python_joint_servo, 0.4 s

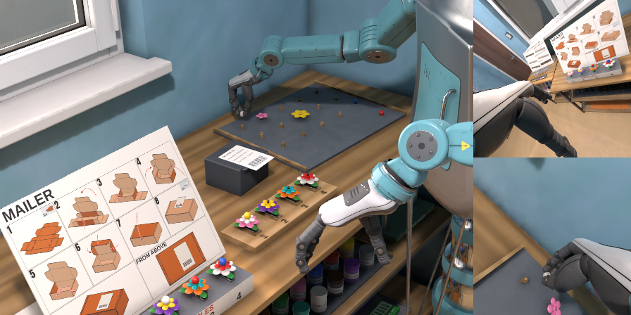R joints 11 44 10 64 24 -49 31, 426 -652 47, 0 0 -100, 67 -74 0, 6, tips 15 36 124, 24 56 126, 6 57 126. L joints 39 98 -42 129 68 -47 37, 409 387 294, 0 1 -100, -99 12 0, 96, tips 15 12 123, 21 -106 124, 4 -106 125. Torso joints 332. Base. Camera 654 1257 971, -9 -87 -49, -99 13 -4
right.servo_j([0.191, 0.764, 0.172, 1.119, 0.412, -0.859, 0.549])
right.gripper.move(0.006)
right.move_thumb(0.015, 0.036, 0.124)
right.move_index(0.024, 0.056, 0.126)
right.move_middle(0.006, 0.057, 0.126)
left.servo_j([0.685, 1.712, -0.737, 2.247, 1.180, -0.824, 0.654])
left.gripper.move(0.096)
left.move_thumb(0.015, 0.012, 0.123)
left.move_index(0.021, -0.106, 0.124)
left.move_middle(0.004, -0.106, 0.125)
torso.move(0.332)
base.move(0.000, 0.000, 0.000)

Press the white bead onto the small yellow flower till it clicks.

right.servo_j([0.027, 0.707, 0.180, 1.573, 0.272, -1.120, 0.775])
right.gripper.move(0.000)
right.move_thumb(0.016, 0.044, 0.122)
right.move_index(0.023, 0.052, 0.125)
right.move_middle(0.007, 0.052, 0.124)
left.servo_j([0.684, 1.712, -0.739, 2.247, 1.178, -0.823, 0.654])
